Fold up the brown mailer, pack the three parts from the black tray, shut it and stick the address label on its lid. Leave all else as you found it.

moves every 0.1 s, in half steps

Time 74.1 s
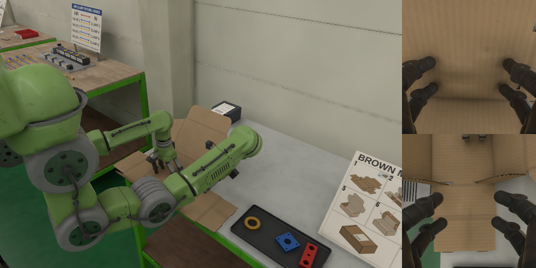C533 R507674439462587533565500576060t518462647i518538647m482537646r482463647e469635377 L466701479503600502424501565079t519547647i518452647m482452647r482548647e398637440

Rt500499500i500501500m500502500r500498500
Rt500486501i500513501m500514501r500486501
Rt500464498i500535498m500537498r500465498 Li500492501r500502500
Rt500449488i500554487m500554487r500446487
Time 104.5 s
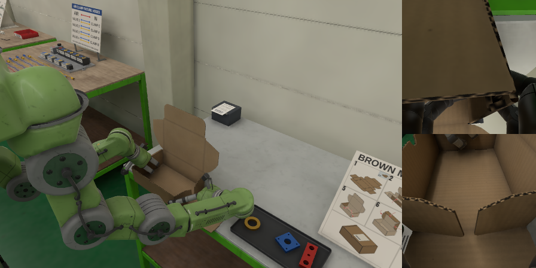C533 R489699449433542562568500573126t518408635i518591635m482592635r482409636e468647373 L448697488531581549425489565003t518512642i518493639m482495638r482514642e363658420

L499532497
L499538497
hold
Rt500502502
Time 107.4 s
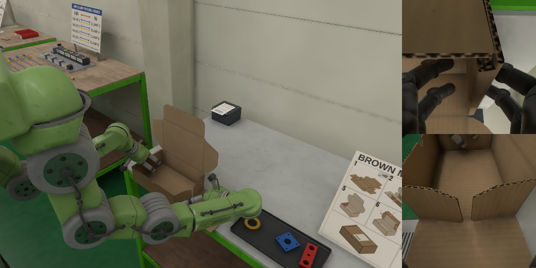C533 R495695444433543561568500574126t518399627i518602629m482602629r482398629e471645372 L448694488534583545425495566036t518526647i518474646m482475646r482526647e362657420

R520470472487498486500
R513472480482498479500
R509474484478498474500
R506472485476498473500
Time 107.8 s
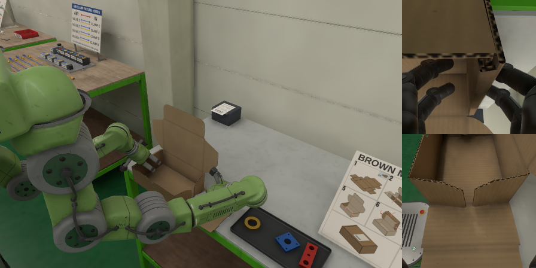C533 R499689439441559554567499574126t518399627i518602629m482602629r482398629e468642370 L448694488534583545425495566036t518526647i518474646m482474646r482526647e362657420

R506472485477498476500
R506472485477498476500
R506472485476498473500
R506472485476498473500
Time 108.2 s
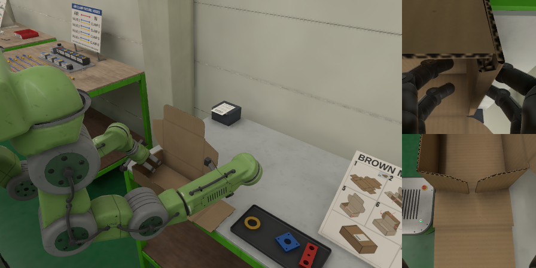C533 R501685436452576543566500575126t518399627i518602629m482602629r482398629e464639370 L448694488534583545425495566036t518526647i518474646m482474646r482526647e363657420

R506472485478498474500
R505476487482498479500
R503482490486500483500
R501488494491500491500
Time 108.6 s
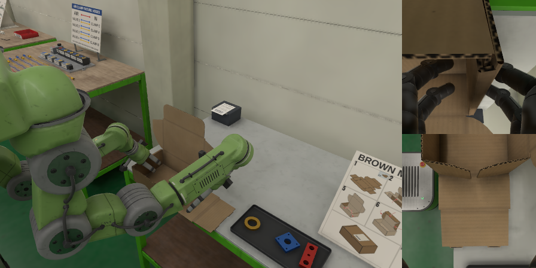C533 R503679432467590529566499575126t518399627i518602629m482602629r482398629e461636371 L448694488534583545425495566036t518526647i518474646m482474646r482526647e363657420

hold
hold
hold
hold
hold
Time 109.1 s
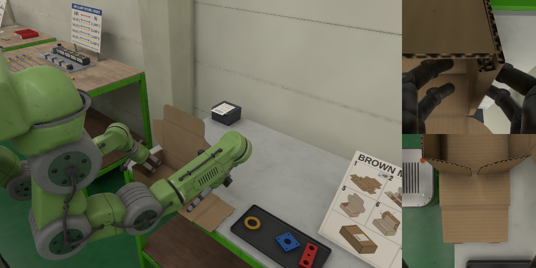C533 R503679432468591528566500575126t518399627i518602629m482602629r482398629e461636371 L448694488534583545425495566036t518526647i518474646m482474646r482526647e363657420

R495500497
hold
R496498498
hold
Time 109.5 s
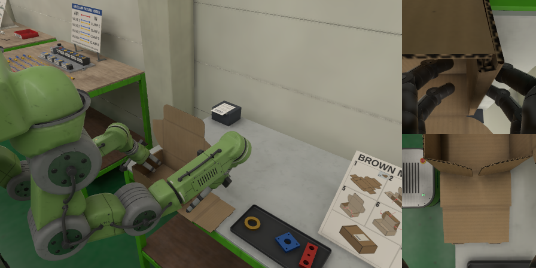C533 R503679432468591528566500575126t518399627i518602629m482602629r482398629e460636371 L448694488534583545425495566036t518526647i518474646m482474646r482526647e363657420

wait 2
Rt500503502i500497502m500498502r500502502
Rt500510509i500489508m500490508r500510508
Rt500520515i500480514m500480514r500520514
Rt500524516i500476515m500475515r500525515
Rt500518511i500481511m500480511r500520511
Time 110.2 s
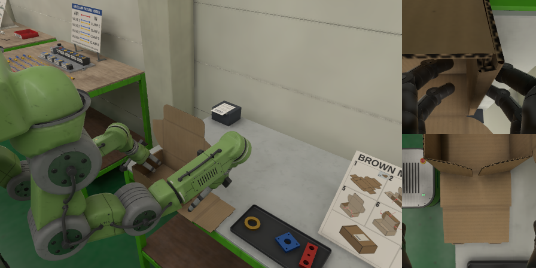C533 R503679432468591528566500575126t518417641i518586641m482586641r482414641e460636371 L448694488534583545425495566036t518526647i518474646m482474646r482526647e363657420

hold
Rt500503502
hold
R498498499500498500500t500502501i500497501m500497501r500503501 L496498498
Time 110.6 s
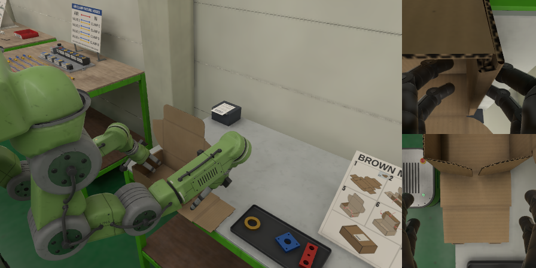C533 R503679432468591528566500575126t518426646i518575646m482574646r482425646e460636371 L448694488534583545425495566036t518526647i518474646m482474646r482526647e363657420

R494498499498488492500t500507500i500492500m500492500r500508500 L496482498
R489496499496476482500t500512500i500488500m500487500r500513500 L498462499
R483494498492460473500i500489500m500489500r500511500 L501440498
R477494496490448465500t500509500i500489500m500489500r500511500 L506424497499500502500
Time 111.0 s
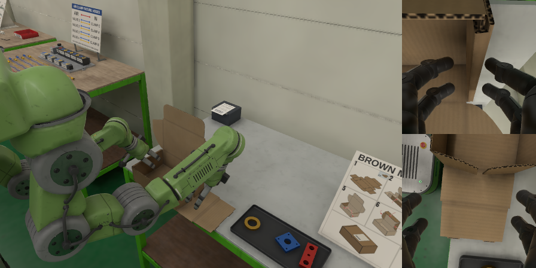C533 R502679431473594522555496583113t518435647i518565647m482564647r482436647e458636372 L448689488534583545425495566036t518526647i518474646m482474646r482526647e364656421

R476494498490442460500t500506500i500488500m500488500r500512500e466506500 L527444488481500514500e519492511
R477496496490440460500t500505500i500489500m500489500r500511500 L554474477456500530500
R480496496489442462500t500505500i500489500m500489500r500511500 L568494476443498542500
R481498497490446465500t500507500i500488500m500488500r500512500e465520485 L568506476443500542500e584454551
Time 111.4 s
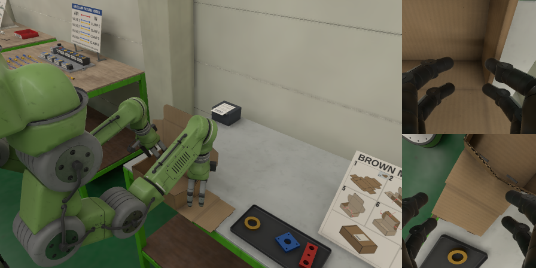C533 R497678430499600506507494600090t518444647i518550647m482550647r482450647e450640371 L457680483517596522425498566036t518526647i518474646m482474646r482526647e384646433

R481498494490446465500t500508500i500488500m500488500r500512500e463526480 L550526480458500531500e600450559
R478498490490444460500t500509500i500488500m500488500r500512500e481516489 L531548485476500519500e556478531
R474504481495450459500t500509500i500488500m500488500r500512500 L513566489
R468512467504458456500t500509500i500488500m500488500r500512500 L501574494
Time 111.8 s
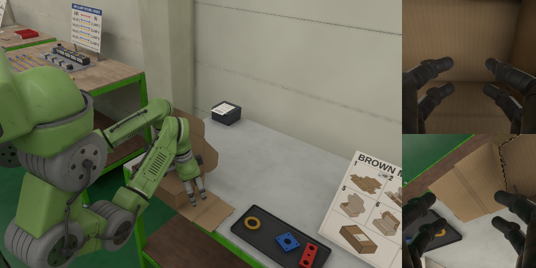C533 R494678429526597505467504594066t518454647i518537647m482536647r482464647e441646363 L465691479501600502425500566036t518526647i518474646m482474646r482526647e398642440

R471530445517476457500t500509500i500488500m500488500r500512500 L496566498
R479550427530492457500t500511500i500490500m500494500r500505500 L498552499
R489560416532502458500t500512500i500494500m500494500r500506500 L500540500
R498564417524508461500t500512500i500496500m500496500r500504500 L500534500
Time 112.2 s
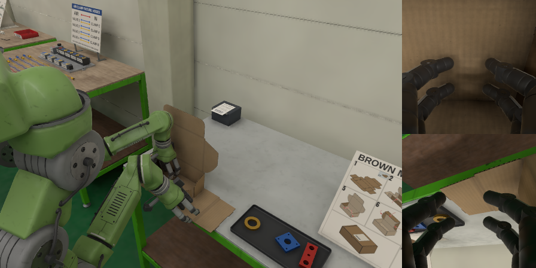C533 R490687415554581523459501591041t518467647i518524647m482526647r482474647e426653332 L465701479502600503425500566036t519526646i518474646m482474646r482526647e397645440

R502564430516510467500t500502499i500497499m500497499r500503499 L496534498i500499501
R505556450512510475500t500508498i500486496m500485496r500515496 L496534500
R506538472508506486500t500504500i500499500m500499500r500501500 Lt500498500i500502501m500504500r500495499
R505518491503502495500t500506499i500494498m500494498r500506498 Lt500494499i500507499m500509498r500490497
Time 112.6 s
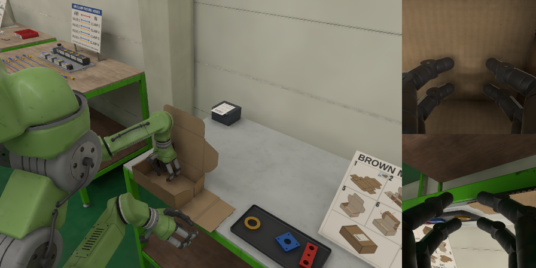C533 R490697403569567526464500593024t518476646i518516645m482516645r482484645e422650314 L465701479502600503425499566036t519527646i518475645m482474646r482526647e398645440

Rt500512496i500488495m500488495r500513495 Lt500492498i500511498m500513497r500486496
Rt500501500i500505501m500505501r500496501e504514500 Li500511498
Lt499492499r500495499
Rt500494503 Lt499495501i500503501m500499501r500502501
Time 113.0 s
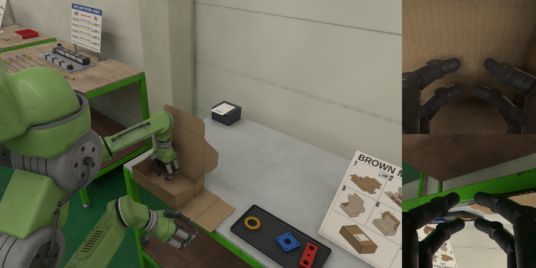C533 R490697403570567526465500594021t518480645i518517645m482517645r482483645e422650314 L465702480501600503425499566025t519524644i518483643m482486643r482513643e398645440

Lt499497502i500498502m500495502r500505502
Lt499499502i500495502m500493502r500507502
Lt499500502i500494503m500493502r500506502
R507502504 Li500493502r500505501
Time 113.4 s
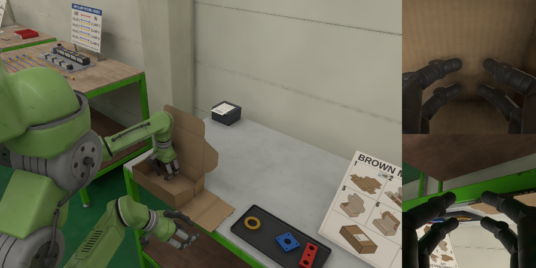C533 R490697402570567526465500594029t518477647i518522646m482522646r482478646e422650314 L464702480501600504425498566023t519523644i518484643m482484644r482518645e398645440

Lt499501502i500492503m500493502r500505501
R504502505 Lm500493502
Lt499501502i500492503r500504501
hold
Lt499502502m500494502r500503501
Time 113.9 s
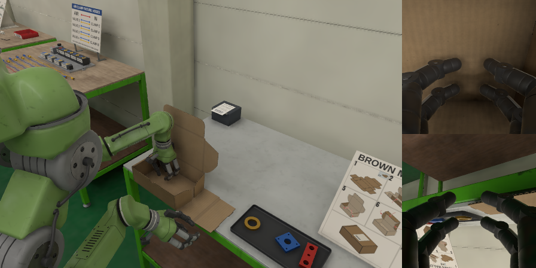C533 R491698403570567526465500594029t518477647i518522646m482522646r482478646e422651315 L465702480501600504425498566025t519524645i518483644m482481645r482522645e398645440

R506516501501502498500 Li500491503r500503501
R512540500501502494500
R521566500503502490500
R529588502505502487500
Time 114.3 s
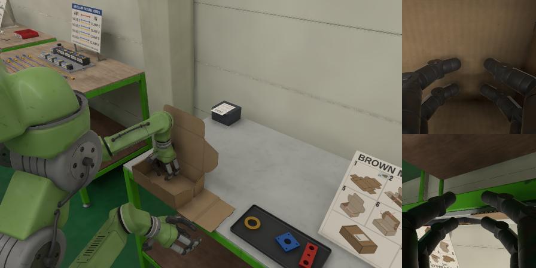C533 R492703402572564526466500594029t518477647i518522646m482522646r482478646e421652315 L465702480501600504425498566026t519524645i518483644m482480645r482522646e398645440

R534580512504502489500 Lr500503501
R541546534
R538500539
R528460529500498500500
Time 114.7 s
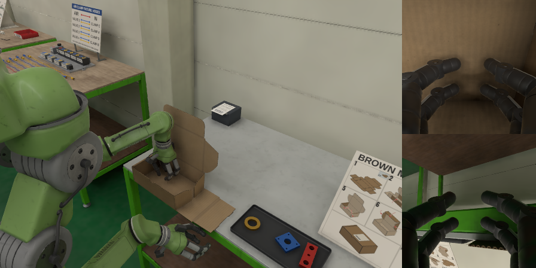C533 R501715407576559527467500594029t518477647i518522646m482523646r482478646e422657324 L465702479501600504425498566026t519525645i518482644m482480645r482523646e398645440

R515434518500496500500
R504418514499494502500
R496412516499492502500
R488414526499488502500
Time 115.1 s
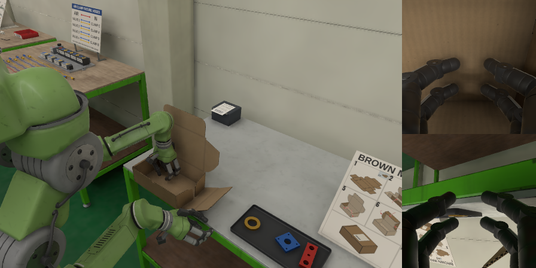C533 R502699410575559530463500593029t518477647i518522646m482522646r482478646e420655323 L465701480502600504425499566027t519524645i518482644m482479645r482523646e398645440

R480420537498482504500e505496498
R473426545497474505500e509500505
R468436553499470506500e508500511
R469446561504468509500e506500517
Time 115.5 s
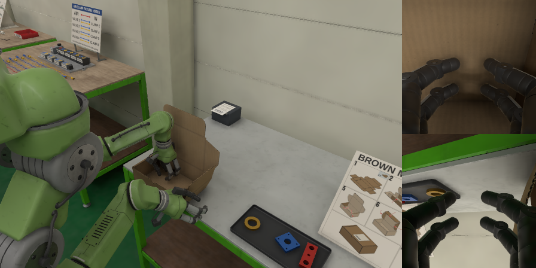C533 R496683419567561542447500585029t518477647i518522646m482522646r482478646e422654324 L465701480502600504425499566027t519524645i518482644m482479645r482523646e398645440

R473460565508468511500e503506527
R480472569510468510500m500502501
R489482569515472510500
R501488569518480510500
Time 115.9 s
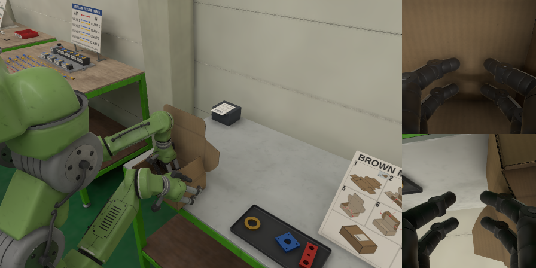C533 R491676433551562560430490570027t518477647i518521646m482523647r482478646e423656331 L465701480502600504425499566027t519524645i518482644m482479645r482523646e398645440

R503498561516488509500m500499500
R496512548513496505500
R490522538509500500500i500505501
R488528534505500496500 L496532495
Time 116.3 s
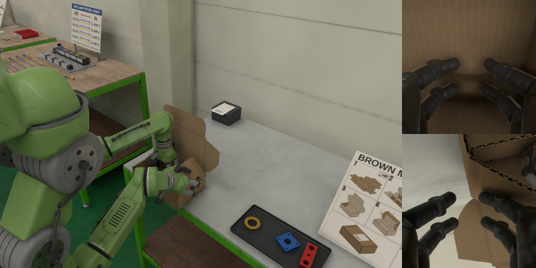C533 R490677444546557569427480565025t518477647i518519645m482523647r482478646e426658335 L465701480502600504425499566027t519524645i518482644m482479645r482523646e398645440

R488534530497500489500i500506502
R490538522487500482500i500508503
R493538512486502483500t500497500i500512503m500503499r500497500
R500532504490502492500i500511502
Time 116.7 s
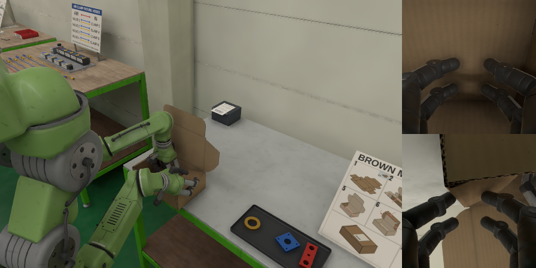C533 R488683448552555566425491566031t518477647i518524647m482523647r482478646e429660336 L465701480502600504425499566027t519524645i518481644m482479645r482523646e398645440

R506528501491500504500t500496500i500509501m500504500r500496500
R513528501482498515500r500497500
R516530504477498521500t500498500i500502500m500502500r500497500
R516528509476498523500i500499499
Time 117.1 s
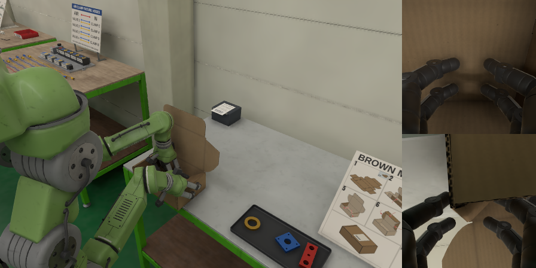C533 R489688448547564561425492566045t518473647i518535648m482526647r482474646e430660342 L465701480502600504425499566027t519524645i518481644m482479645r482523646e398645440

R514528508475496525500t500501500i500495499r500500501
R514528508475496525500t500501500i500493499r500501500
R511522506479498518500i500492499r500501500
Ri500491499
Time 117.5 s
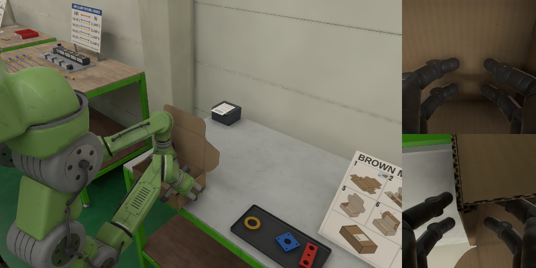C533 R491694449533580550426489566043t518474647i518533647m482527646r482473647e435660353 L465701480502600503425499566027t519524645i518481644m482479645r482523646e398645440

R504504502496500503500i500491499
Ri500491499
Rt500502500i500497500m500499500r500502500
Rt500507498i500491498m500491498r500509498
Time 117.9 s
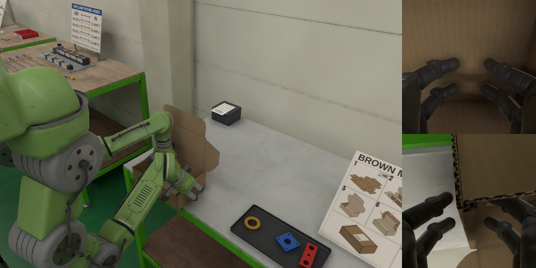C533 R491694449531582548426489566039t518474647i518529647m482527646r482474647e436659354 L465701480502600503425499566027t519524645i518481644m482479645r482523646e398645440

Rt500513496i500482495m500482495r500519494
Rt500516494i500475491m500476492r500524491
Rt500513495i500477491m500480492r500519492
Rt500493503i500501502m500505503r500490504
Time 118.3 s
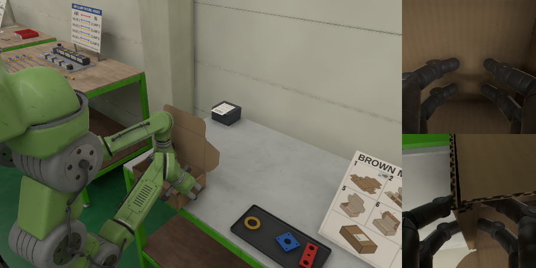C533 R491694449531582548426490566018t518485643i518520644m482516644r482488642e436659354 L465701480502600503425499566027t519524645i518481644m482479645r482523646e398645440

Rt500500501i500493499m500495499r500503501
Rt500509497i500481494m500483494r500515495
R504502500t500518492i500471487m500472487r500526487
Rt500513494i500474489m500477489r500520490
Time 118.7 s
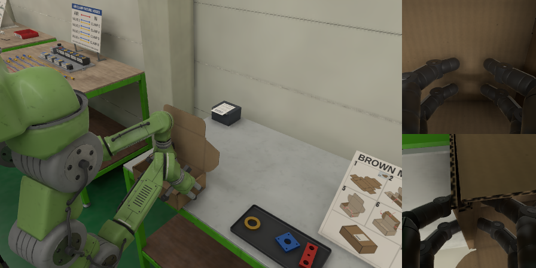C533 R491694449531582548426489566018t518486644i518519645m482516645r482488644e436659354 L465701480502600503425499566027t519524645i518481644m482479645r482523646e398645440

Rt500516492i500469485m500472485r500525486
Rt500517492m500472485r500526486
Rt500520490i500465481m500468482r500530482
Ri500465480m500467481r500531481
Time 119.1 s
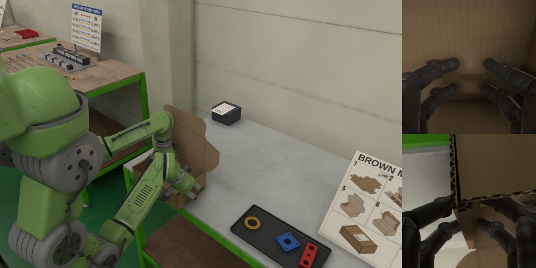C533 R491694449531582548426489566016t518486644i518519645m482515644r482489644e436659354 L465701480502600503425499566027t519524645i518481644m482479645r482523646e398645440

Rt500520489i500464480
R505502498
Ri500469482
R502498501i500481490m500472484
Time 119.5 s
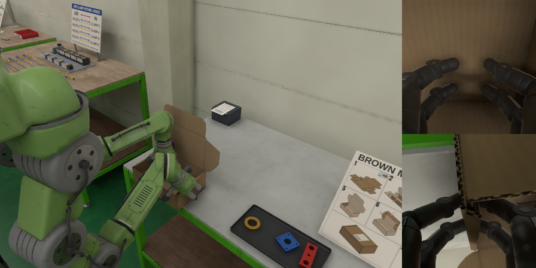C533 R492695449531582548426490566003t518489643i518508642m482511643r482492643e436659354 L465701480502600503425499566027t519524645i518481644m482479645r482523646e398645440

hold
hold
Ri500480489
hold
R502504501496500498500
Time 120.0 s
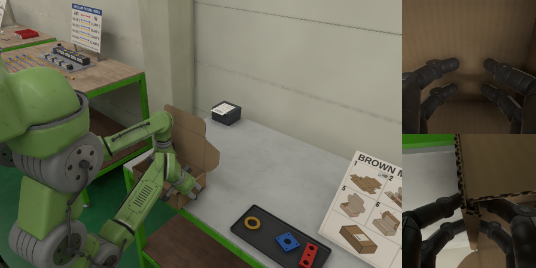C533 R492694449531582547426490566003t518489643i518509642m482511643r482492643e436659354 L465701480502600503425499566027t519524645i518481644m482479645r482523646e398645440

R501512503493500492500
R500520504489500487500
R498528504486500488500
R498536504484500487500
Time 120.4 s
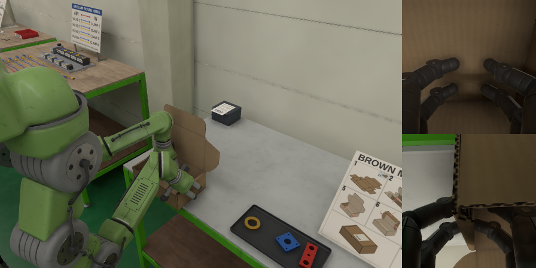C533 R491695449538582543425500567003t518490642i518509642m482510642r482491643e436660355 L465701479502600504425499566027t519524645i518481644m482479646r482523646e398645440

R498544504484500487500t500516492i500476486r500528483
R498546504486498492500
hold
R499544502493498501500
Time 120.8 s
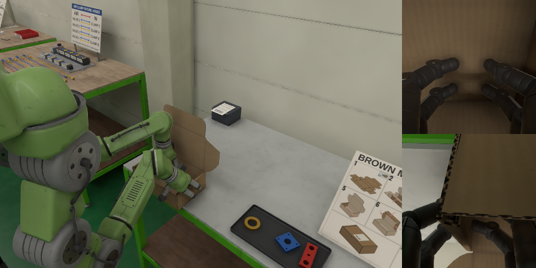C533 R491695449545581538426510567003t518490642i518508640m482508641r482489643e437660356 L465701479502600504425499566027t518524645i518481644m482478646r482524646e398645440

hold
R502544501
R502546501
R500552500
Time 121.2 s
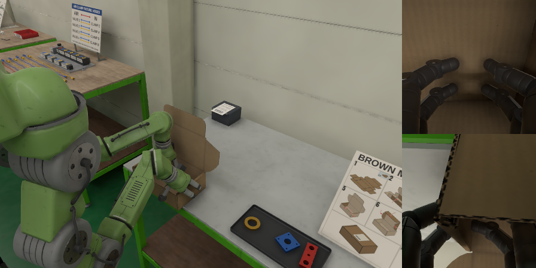C533 R491695450545581538426510567003t518489642i518508640m482507641r482488643e437660356 L465701479502600504425499566027t518524645i518481644m482478646r482524646e398645440

R500554500
Rt500517491i500478489m500477487
hold
hold
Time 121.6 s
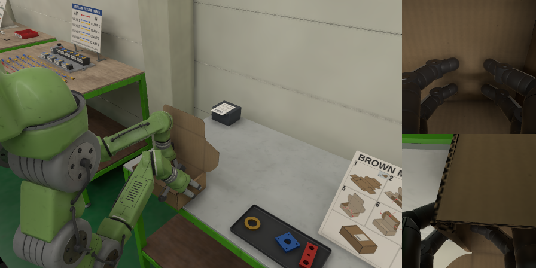C533 R491696450546580538426510567003t518489642i518507639m482507640r482488643e437660356 L465701479502600504425499566027t518524645i518481644m482478646r482524646e398645440

hold
R501520498497498510500 L497508496
R504494497500498512500 L497480496
R503492499502498508500 L500440500
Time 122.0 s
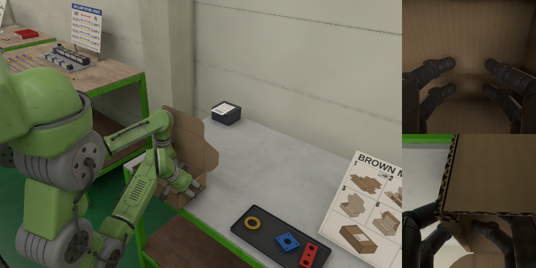C533 R492695449542582538426507567003t518489643i518508640m482507641r482488643e437660356 L465700479502600503425499566034t518526646i518476646m482476647r482525646e397645440

R498494499 L496404498i500497500m500498500r500502500
L476398494504500497500m500498500
R497496496m500475485 L454408493506500494500i500499500r500501500
R511498509 L425438495509500491500
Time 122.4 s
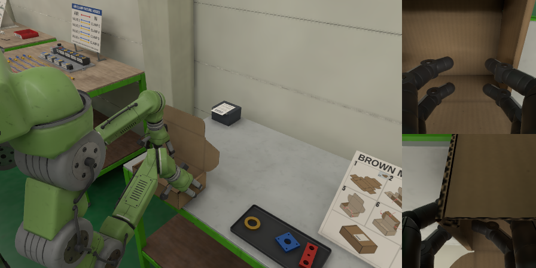C533 R492694450541583539425505566003t518488643i518508641m482508641r482489643e437659356 L459678478506600506425501566037t518526647i518473646m482474647r482526646e393639438

R527500522 L403468497512502491500
R542500532 L395482497513502489500
R551500540e515496527 L395484495513500489500e411532451
R557500542 L412486495511500492500
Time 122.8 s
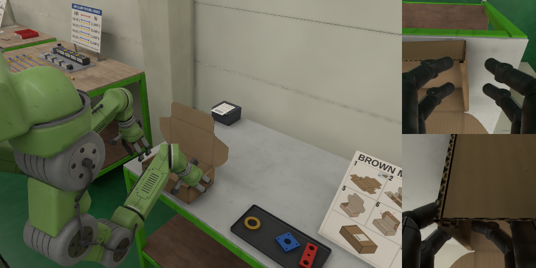C533 R502695457540583539425505566003t518488643i518507641m482508641r482489643e441658364 L437674478515598516426501567037t518526647i518473647m482474647r482526646e374645428

R557498541 L432490495509500496500
R557498541500502500500 L463494496
R557500541
R557500542
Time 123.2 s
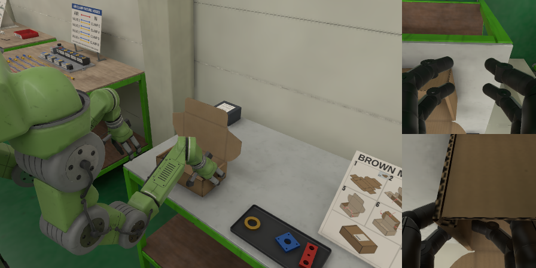C533 R515695466541583538426505567003t518488643i518507641m482508641r482489643e449655376 L431672478517597519426500567037t518526647i518473647m482474647r482526646e367647423

R555498542 L498500499500500500500
R545498534
R533498523t500514493i500483491m500480489r500523487
R517498511t500505498i500494498m500493497r500509497
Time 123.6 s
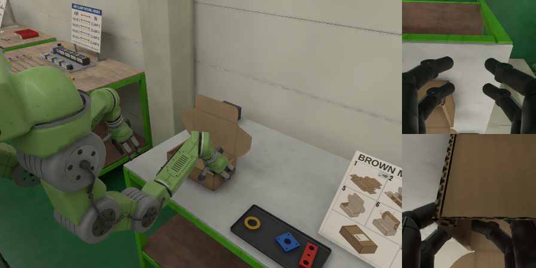C533 R524695473541583538426505567003t518488643i518507641m482508641r482489644e456652385 L431672478517597518426500567037t518526647i518473647m482474647r482526646e367647423

R504498502t500499500i500501500m500500501r500500501
Rt500499500m500501500r500499500
Rt500499500i500501500m500501500r500499500
Rt500498500i500502500m500502499r500498499
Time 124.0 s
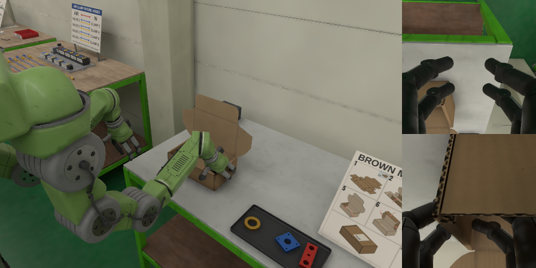C533 R524695473541583539426505567008t518486644i518510641m482510642r482486645e456652385 L431672478517597519426500567037t518526647i518473647m482474647r482526646e367647423

Rt500494500i500508501m500508501r500492500
Rt500489502i500512503m500514503r500489501
Rt500491502i500512504m500513504r500490502
Rt500494502i500510504m500509503
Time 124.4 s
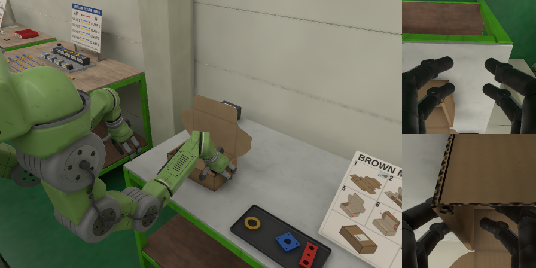C533 R524695473541583539426505567029t518476645i518521645m482523645r482476646e456652385 L431672478517597518426500567037t518526647i518473647m482474647r482526646e367647423

Rr500497501
Rm500502501r500498501
Rt500499501i500502501
hold
Rm500501500
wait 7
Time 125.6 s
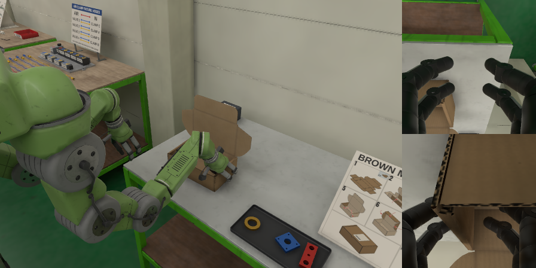C533 R524695473541583539426505567036t518474647i518526647m482526647r482474647e456652385 L431673478517597518426500567037t518526647i518473647m482474647r482526646e367647423

R496498495
Re498508499 Le502498501
R496498498
hold
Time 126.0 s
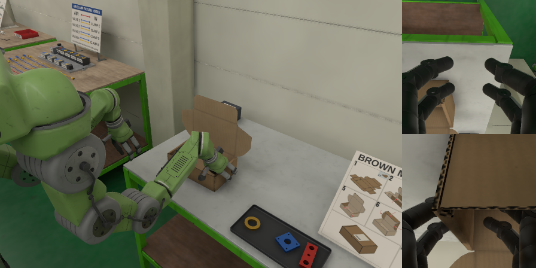C533 R524694473541583539426505567036t518474647i518526647m482526647r482474647e456653385 L431673478517597518426500567037t518526647i518473647m482474647r482526646e367647423

hold
R499496497e500486500 Le498492499
R499478497
R499456497
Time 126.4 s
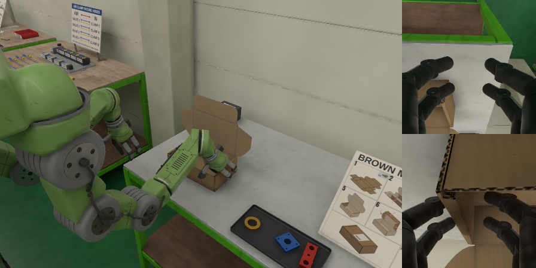C533 R524691473541583539426505567036t518474647i518526647m482526647r482474647e456650385 L431673478517597518426500567037t518526647i518473647m482474647r482526646e366646423

R497436496
R494420494t500498500i500503500m500502500r500498500
R479428475495500504500t500492500i500508500m500508500r500492500
R462446454492500510500t500487500i500513500m500513500r500487500
